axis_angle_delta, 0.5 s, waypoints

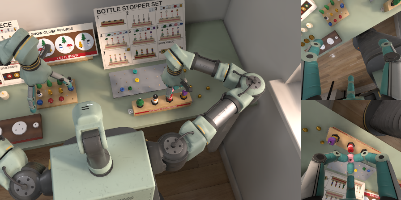R 388 -324 146, 0 0 -100, 4 100 0, 15, tips 0 -16 132, 14 8 133, -13 7 132. L 351 152 375, 0 0 -100, 0 -100 0, 142, tips 0 82 147, 71 -41 147, -71 -41 147. Base. Camera -248 -54 1315, 45 -13 -88, -22 -98 3

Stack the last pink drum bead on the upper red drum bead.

right position: 0.1 0.0 -2.5; gripper: 0.0; thumb: 0.0 0.4 -0.2; index: -0.7 -0.4 -0.5; middle: 0.6 -0.4 -0.4
left position: 0.0 0.0 0.0
base: 0.0 0.0 0.0
